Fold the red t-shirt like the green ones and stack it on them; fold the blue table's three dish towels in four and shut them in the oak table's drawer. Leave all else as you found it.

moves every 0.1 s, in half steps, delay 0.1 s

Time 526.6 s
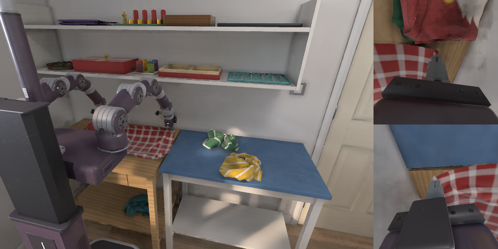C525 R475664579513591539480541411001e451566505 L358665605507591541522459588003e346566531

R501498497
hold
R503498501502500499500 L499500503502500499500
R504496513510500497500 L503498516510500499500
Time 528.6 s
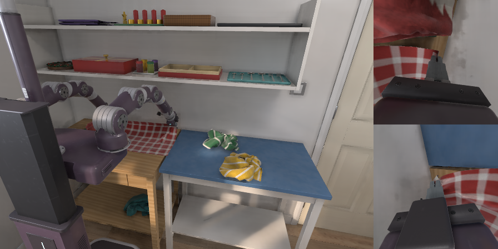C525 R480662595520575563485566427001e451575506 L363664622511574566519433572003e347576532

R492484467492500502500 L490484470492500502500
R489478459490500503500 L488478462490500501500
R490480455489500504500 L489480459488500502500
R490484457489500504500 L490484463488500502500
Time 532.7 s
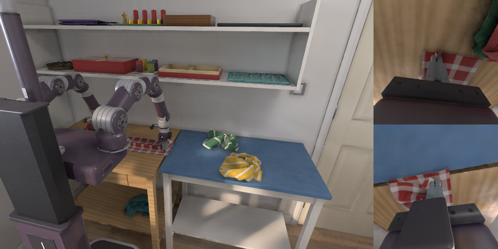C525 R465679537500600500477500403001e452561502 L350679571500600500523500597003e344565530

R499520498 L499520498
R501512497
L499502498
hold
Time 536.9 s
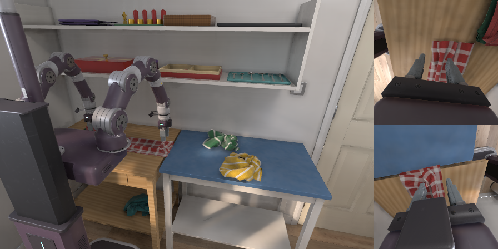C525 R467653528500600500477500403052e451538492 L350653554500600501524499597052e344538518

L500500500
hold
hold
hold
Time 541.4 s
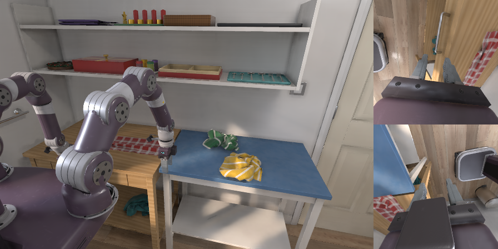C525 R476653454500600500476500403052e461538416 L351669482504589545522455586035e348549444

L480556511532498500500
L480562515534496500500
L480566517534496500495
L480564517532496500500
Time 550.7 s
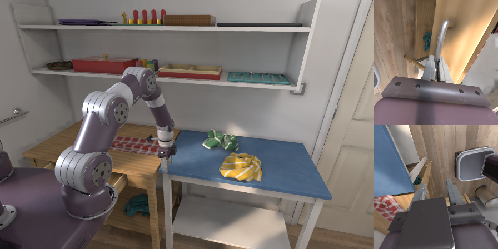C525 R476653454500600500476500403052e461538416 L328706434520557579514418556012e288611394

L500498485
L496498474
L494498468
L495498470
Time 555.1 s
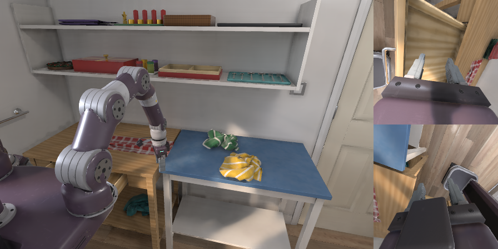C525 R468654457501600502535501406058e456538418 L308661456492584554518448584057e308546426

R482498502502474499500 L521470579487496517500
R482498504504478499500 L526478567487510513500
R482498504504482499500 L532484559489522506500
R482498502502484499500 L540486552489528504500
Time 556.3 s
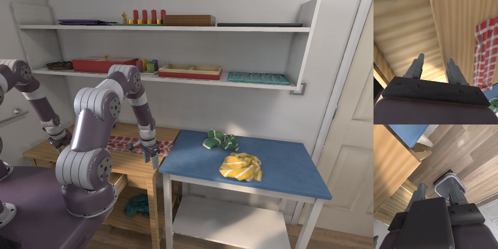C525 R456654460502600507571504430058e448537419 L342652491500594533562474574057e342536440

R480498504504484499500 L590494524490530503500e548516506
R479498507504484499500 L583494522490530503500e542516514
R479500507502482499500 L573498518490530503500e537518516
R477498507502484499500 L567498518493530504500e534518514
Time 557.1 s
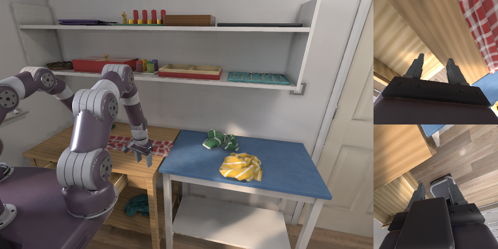C525 R446654464502599512586505449058e442537420 L374651501505598520589487543057e359543444

R473498507502486499500 L557500515497530503500
R471498507502484499500 L557500513497530505500
R471498507504486499500 L556500509497530505500
R469498508504486499500 L553502508497530503500
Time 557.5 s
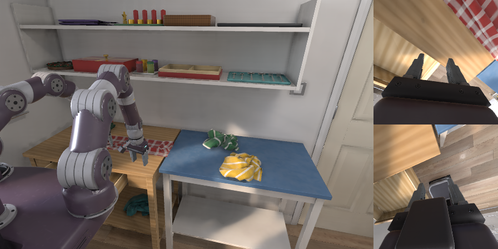C525 R441654466501599514591505459058e439537420 L387652504505599516597491522057e366549446

R469498508502486499500 L553502508497530503500
R467498509502486499500 L553504508497530503500
R467498509504486499500 L552504506497530505500
R467498509504484499500 L551504502497530505500
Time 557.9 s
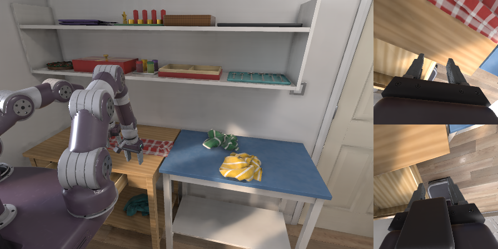C525 R435654467500599515595505468058e435537420 L397653506505599512600494502057e372555447

R469498508503486501500 L546504500497528503500
R480498504503492501500 L528502497498516501500
R492498501 L510500497
R497498499500500500500
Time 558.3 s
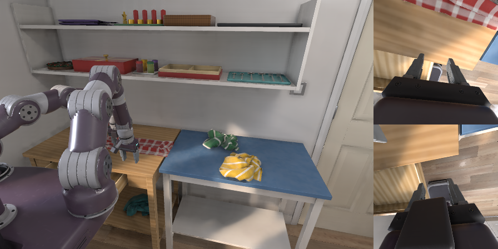C525 R429654469499598518597505477058e432538421 L407654507504600509599497483057e378562448

hold
hold
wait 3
R501498497
hold
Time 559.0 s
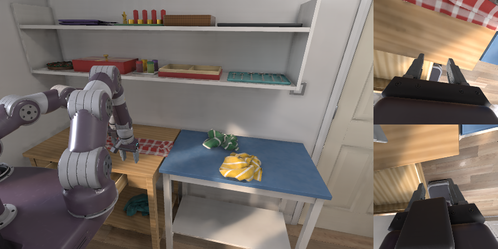C525 R429654469499598517597505477058e432538421 L407654507505599509599497484057e378562448

hold
hold
R484518503505500496500 L515518495500504500500
R469538508513500494500 L530536490501506502500
R461546508517500493500 L536546488
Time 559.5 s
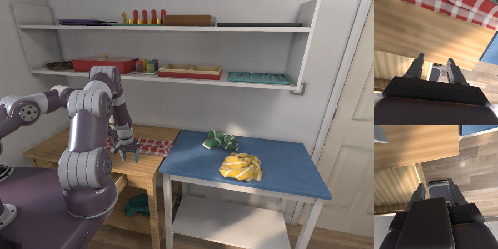C525 R428655470500598519597504477058e431539421 L408655507505599509598497483057e378564448

R461544508517500494500 L538544488502504499500
R460542507516500497500 L536544486502506499500
R464540505516502497500 L534540487502506499500
R478524503 L521524493
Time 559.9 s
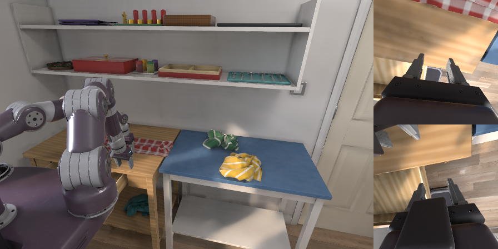C525 R419665472504596529597503477058e424550420 L416665505504599509598498479057e383574447

R489506499506500498500 L507508496
hold
R499498498
hold
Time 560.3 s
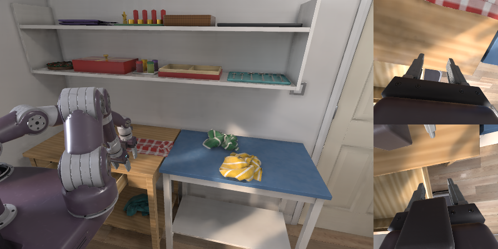C525 R416669472506594534597503477058e422556416 L419669504504599510597498477057e385578447

hold
B502501500
B509503500
L500498500 B520507500
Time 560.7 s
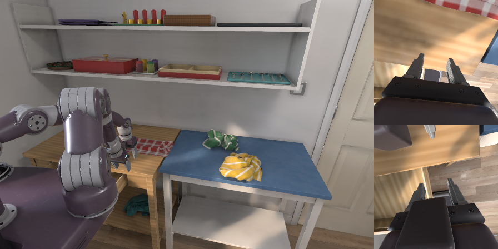C525 R416669473505594534597503477058e422556416 L419669504504599510597498477057e385578447

B530510500
B539513500
B547516501
B553518501
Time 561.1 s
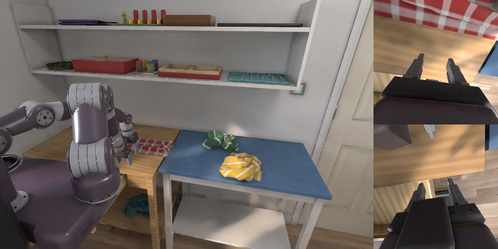C525 R415669488505594534597503477058e421556429 L418669519504599510597498478057e384579460

B557519500
B559520500
B559521501
B557520501
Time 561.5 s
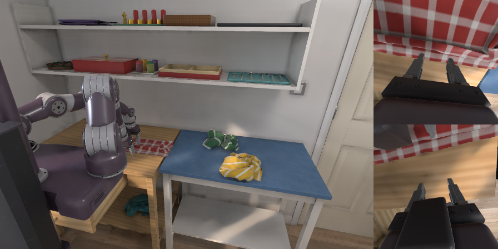C525 R413669514505594534597503477058e418556454 L415669546505599510597498478057e381578485

B553518500
B547516500
B540514500
B531511500
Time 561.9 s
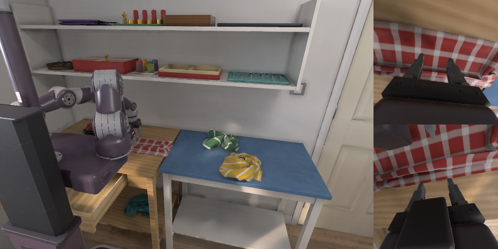C525 R410669538505594534597503477058e416555478 L413669569505599509597498478057e379578509

B522507500
B511503500
hold
hold
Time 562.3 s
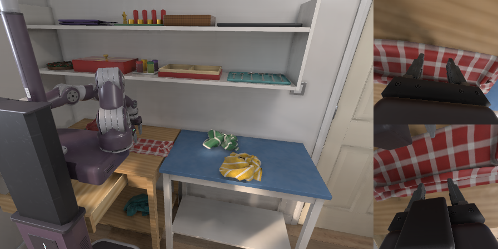C525 R409669546506594534597502477058e415555488 L412669578505599509597498478057e378577520

hold
hold
hold
hold
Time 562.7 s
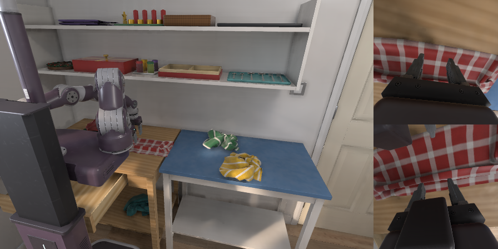C525 R410669545505594534597503477058e415556489 L412669577505599510597498478057e378578520

hold
R500498500502500499500 L501496497
R500502525508498498500 L510498512506498498500
R500508552513498494497 L519500526510498497500
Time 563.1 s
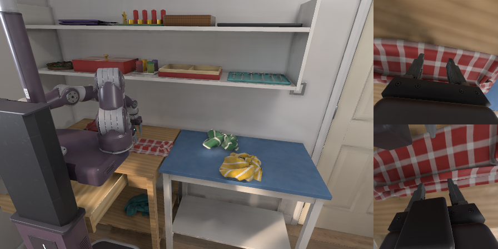C525 R410669546506594534597503477058e415556488 L412669577505599510597498478057e378578520

R502514552517496493500 L519502526512498498500
R499516536518496492500 L512502519512498498500
R499522515 L507504508508498498500
R499526503506500498500 L501506497
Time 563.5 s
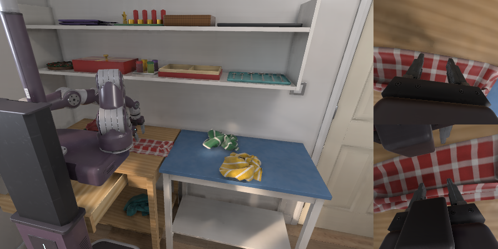C525 R410673556509589545598500480055e415566487 L416670583506598518598498479057e379583519

R500530500 L499510498
R500528500 L497510499
R500520494494500502500 L497510497498500501500
R498508488487500504500 L498508492496500501500
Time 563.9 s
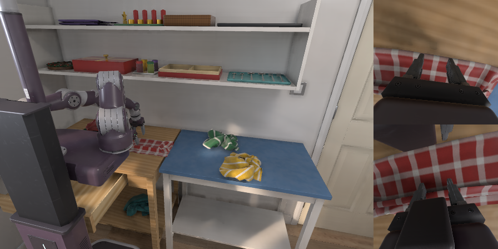C525 R410679556510589545598500480055e415573487 L416672583506598518598498480057e379586519

R494502481482500504500 L497506490494500502500
R493502473482500504500 L496506487494500502500
R490502463482498504500 L495508483494500502500
R489500457480498504500 L496506482496500501500
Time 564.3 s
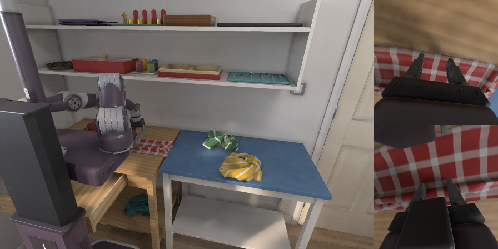C525 R409680552507594534598500480055e414568494 L416674581505599514598498480057e379590519

R487500452480500504500 L495504478494500502500
R489500451483500505500 L493502479494500502500
R492500469489500504500 L495502485
R498500486
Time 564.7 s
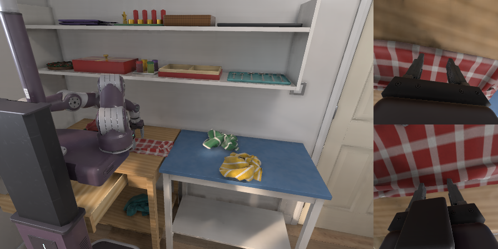C525 R406680543504598522598500480055e412562498 L415676577504599510598498480057e379588519

hold
L499498496
hold
R500498500502500499500 L499498496
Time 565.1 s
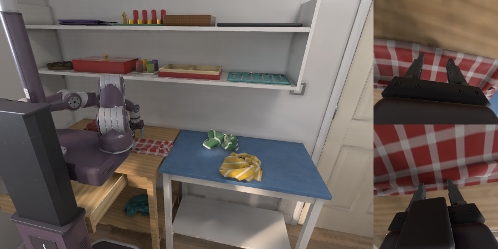C525 R406680542504598520598500480055e412562499 L415676577504599510598498480057e380588519

R501494504506500498500 L499504496
R503488510511500496500 L499508496
R504484513514500498500 L499508498
R504484511514500498500 L499506498
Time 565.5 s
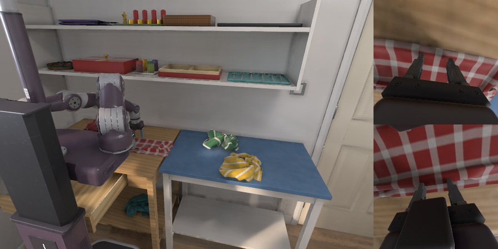C525 R407679544505597526598500480055e412562496 L415677577504599510598498480057e379589519

R502490506
hold
hold
R499506498 L497504499
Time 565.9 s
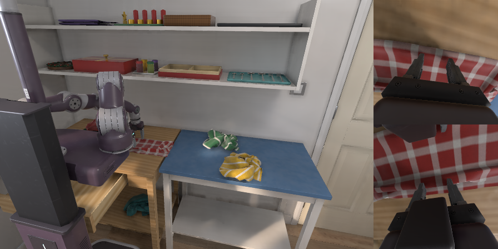C525 R407678545506595530598500480055e413562493 L415678577504599510598498480057e379591519

R499510498 L499510496
R499514498 L499512496
R499514498 L499510498
R499512498 L499510496
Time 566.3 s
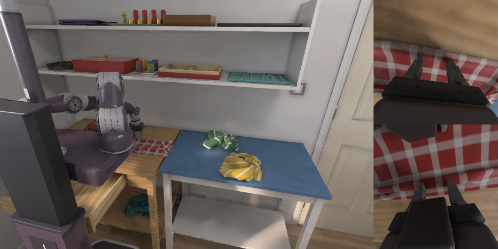C525 R407680545506595530598500480055e413565493 L415681577504599510598499480057e379593518

R499510498 L499508496500500500497
R501508496 L499506496500500500496
hold
R500498500 L499502496500500500503
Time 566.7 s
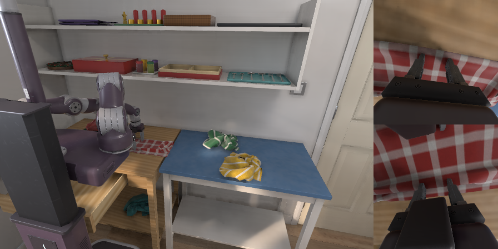C525 R407683545506595530598500480055e412567493 L415682577503599510598499480053e379597518

hold
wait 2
R499500498
R499504498
hold
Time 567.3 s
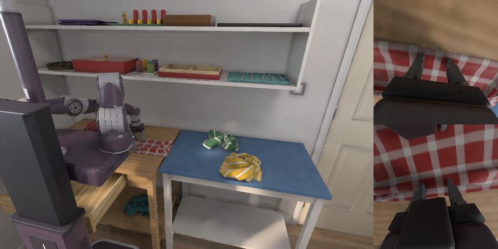C525 R407683545506595530598500480055e413567493 L415682577503599510598499480056e379598518

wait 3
R499502498
R499506498
hold
hold
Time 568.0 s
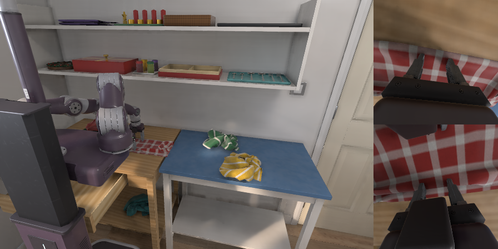C525 R407683545506595530598500480055e412568493 L415682577503599510598499480056e379598518

R499506498500500500493 L497502497500500500493
hold
hold
L499502498500500500497
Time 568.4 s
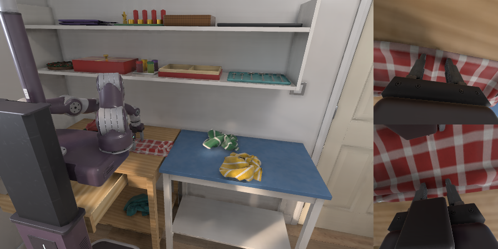C525 R407683545506595530598500480048e412568493 L415682577503599510598499480049e379597518

hold
hold
hold
R501504497500500500492 L499502498500500500494
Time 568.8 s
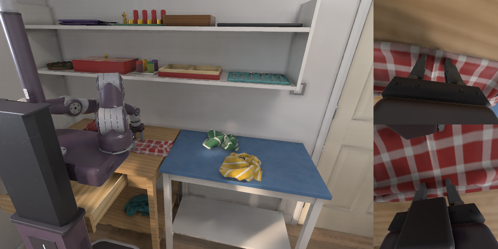C525 R407683545506595530598500480048e412568493 L415682577503599510598499480046e379598518

hold
hold
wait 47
R499504498500500500492 L499502496502500499492
hold
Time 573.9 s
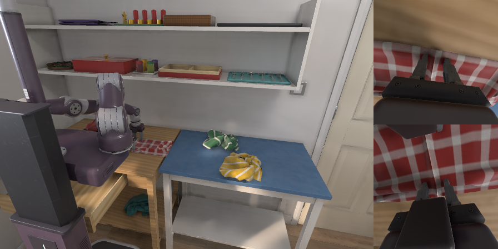C525 R407683545506595530598500480040e412568493 L415682577503599510598499480040e379599518

L497502497500500500500
hold
hold
R501504497
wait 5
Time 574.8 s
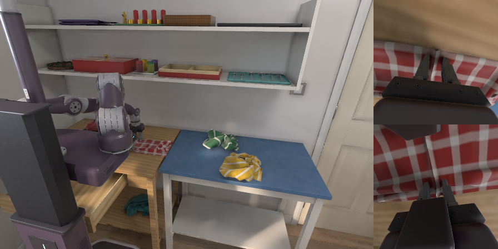C525 R407683545506595530598500480032e412568493 L415682577503599510598499480032e379597518

hold
hold
hold
hold
hold
hold
hold
hold
hold
hold
hold
hold
hold
hold
hold
hold
hold
hold
hold
hold
hold
hold
hold
hold
hold
hold
hold
hold
hold
hold
hold
hold
hold
hold
hold
hold
hold
hold
hold
R501504497500500500492 L499502496500500500492
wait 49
R501504497500500500492 L499502498500500500492
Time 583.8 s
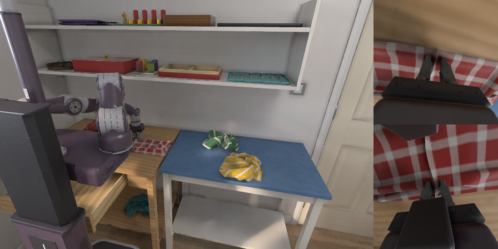C525 R407683545506595530598500480024e413568493 L415682577503599510598499480024e379597518

Le500502500
hold
R499504498500500500497
L497502497
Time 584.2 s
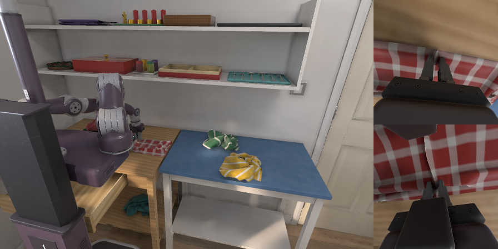C525 R407683545506595531598500480014e413568493 L415682577503599510598499480016e379596518

hold
hold
hold
R499504498500500500495 L499502496500500500493
hold
